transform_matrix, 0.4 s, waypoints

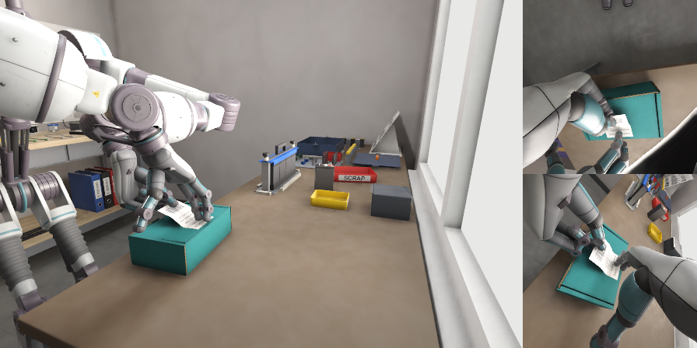R 679 -9 102, 20 -23 -95, -3 97 -24, 119, tips 22 -29 142, 29 146 143, 6 146 145. L 592 55 104, 80 38 -46, 31 39 87, 0, tips 21 -50 152, 26 -63 155, 9 -56 78. Base. Camera 1136 -409 364, -50 83 -26, 86 52 0
right matrix: -0.979 -0.031 0.202 0.679 -0.078 0.970 -0.231 -0.009 -0.189 -0.241 -0.952 0.102; gripper: 0.119; thumb: 0.022 -0.029 0.142; index: 0.029 0.146 0.143; middle: 0.006 0.146 0.145
left matrix: -0.510 0.308 0.803 0.592 0.838 0.390 0.382 0.055 -0.195 0.868 -0.457 0.104; gripper: 0.000; thumb: 0.021 -0.050 0.152; index: 0.026 -0.063 0.155; middle: 0.009 -0.056 0.078
base: 0.000 0.000 0.000

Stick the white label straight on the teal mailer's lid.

right matrix: -0.979 -0.031 0.203 0.679 -0.079 0.970 -0.231 -0.010 -0.190 -0.242 -0.952 0.093; thumb: 0.021 -0.029 0.142; index: 0.030 0.145 0.144
left matrix: -0.509 0.308 0.804 0.592 0.838 0.390 0.381 0.055 -0.196 0.868 -0.457 0.104; thumb: 0.029 -0.082 0.137; index: 0.032 -0.032 0.138
